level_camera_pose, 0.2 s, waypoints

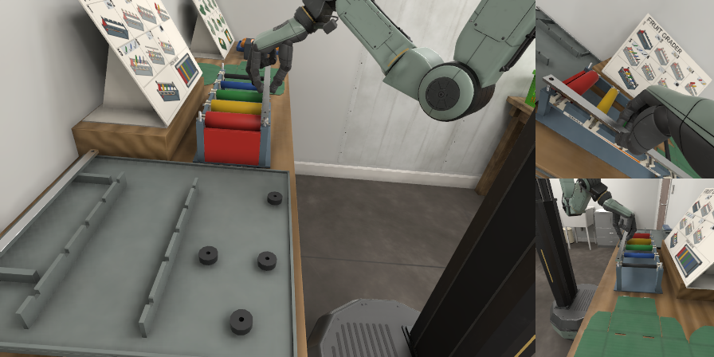R 18 268 827, -6 100 5, -100 -6 2, 10, tips 20 41 148, 31 69 150, 8 70 150, -14 52 67. Base. Camera 1268, 4 55 83, 100 -8 0
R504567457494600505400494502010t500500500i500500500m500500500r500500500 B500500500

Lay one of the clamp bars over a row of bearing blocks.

R504568457494600505400494502000t504527489i497487495m499486494
